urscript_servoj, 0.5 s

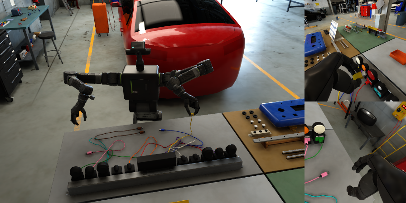R joints 130 74 -115 122 -113 85 -91, 442 -369 219, 10 9 -99, 76 -65 1, 44, tips 15 17 124, 23 76 125, 7 76 126, -10 41 66, -21 39 60. L joints 149 54 -131 117 -109 101 -32, 465 378 325, 53 10 -84, 2 -99 -11, 12, tips 15 -33 124, 24 -60 125, 6 -61 125, -10 -43 56, -22 -42 51. Torso joints 303. Base. Camera 1656 257 1191, -83 -9 -55, -8 100 -3
servoj([2.2625, 1.2892, -2.0128, 2.1263, -1.9756, 1.4853, -1.5834]) # right
rq_move(138) # right
set_thumb([0.015, 0.017, 0.124]) # right
set_index([0.023, 0.076, 0.125]) # right
set_middle([0.007, 0.076, 0.126]) # right
set_ring([-0.010, 0.041, 0.066]) # right
set_little([-0.021, 0.039, 0.060]) # right
servoj([2.5979, 0.9345, -2.2922, 2.0413, -1.9066, 1.7670, -0.5646]) # left
rq_move(222) # left
set_thumb([0.015, -0.033, 0.124]) # left
set_index([0.024, -0.060, 0.125]) # left
set_middle([0.006, -0.061, 0.125]) # left
set_ring([-0.010, -0.043, 0.056]) # left
set_little([-0.022, -0.042, 0.051]) # left
set_torso([0.303])
set_base([0.000, 0.000, 0.0000])

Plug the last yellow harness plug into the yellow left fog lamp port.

servoj([2.2627, 1.2924, -2.0132, 2.1263, -1.9762, 1.4841, -1.5857]) # right
rq_move(137) # right
set_index([0.024, 0.077, 0.126]) # right
set_middle([0.007, 0.076, 0.125]) # right
set_little([-0.021, 0.040, 0.060]) # right
servoj([2.5980, 0.9315, -2.2908, 2.0420, -1.9040, 1.7690, -0.5621]) # left
rq_move(255) # left
set_thumb([0.018, -0.058, 0.114]) # left
set_index([0.022, -0.047, 0.120]) # left
set_middle([0.005, -0.049, 0.120]) # left
set_little([-0.021, -0.041, 0.052]) # left
set_base([-0.015, 0.069, 0.1817])
